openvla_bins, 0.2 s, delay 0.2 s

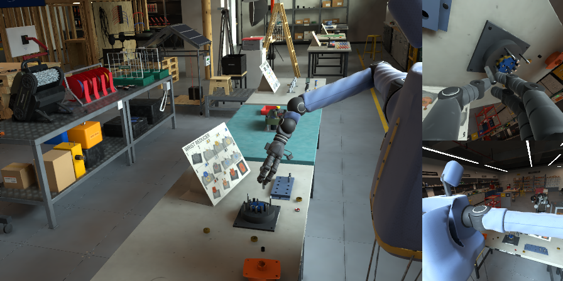R 225 167 1695, -43 89 -14, 15 -9 -99, 1, tips 0 -14 176, 15 12 179, -15 7 176. Base. Camera 871, -5 -94 -33

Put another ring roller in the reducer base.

124 139 121 128 129 129 0 128 128 128 128 128 128 128 128 128 128 128 128
